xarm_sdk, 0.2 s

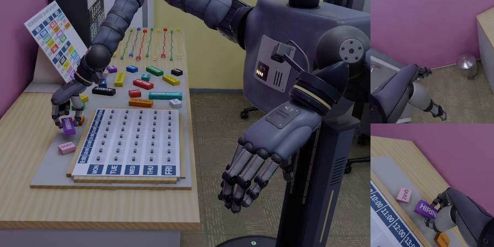R 554 -380 57, 1 0 -100, 99 -15 1, 14, tips 15 27 124, 16 68 125, 6 44 69, -10 40 61, -21 40 55. L 441 360 277, 0 0 -100, -100 0 0, 96, tips 15 12 123, 21 -106 124, 4 -106 125, -13 -107 122, -28 -104 102. Base. Camera 790 743 638, -44 -77 -46, -88 48 3
right.set_servo_cartesian([553.8, -380.2, 57.0, 179.7, 0.1, 81.6])
right.set_gripper_position(128)
right.move_thumb(15.3, 26.6, 124.1)
right.move_index(15.7, 68.5, 124.9)
right.move_middle(6.2, 43.7, 68.7)
right.move_ring(-9.5, 40.1, 61.0)
right.move_little(-20.7, 39.9, 55.2)
left.set_servo_cartesian([440.7, 360.1, 276.6, 179.9, 0.0, -90.0])
left.set_gripper_position(850)
left.move_thumb(15.1, 12.0, 123.1)
left.move_index(21.1, -105.7, 124.2)
left.move_middle(4.0, -106.2, 125.3)
left.move_ring(-12.5, -106.9, 121.5)
left.move_little(-28.1, -104.4, 102.2)
base.move(0.0, 0.0, 0.0)

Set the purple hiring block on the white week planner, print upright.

right.set_servo_cartesian([525.7, -380.5, 73.5, 179.7, 0.1, 78.7])
right.set_gripper_position(2)
right.move_thumb(16.3, 39.4, 121.1)
right.move_index(17.2, 55.7, 121.8)
right.move_middle(6.2, 43.7, 65.7)
right.move_ring(-9.5, 40.1, 58.0)
right.move_little(-20.7, 39.8, 53.3)
left.set_servo_cartesian([440.0, 360.0, 276.8, 179.9, 0.0, -89.9])
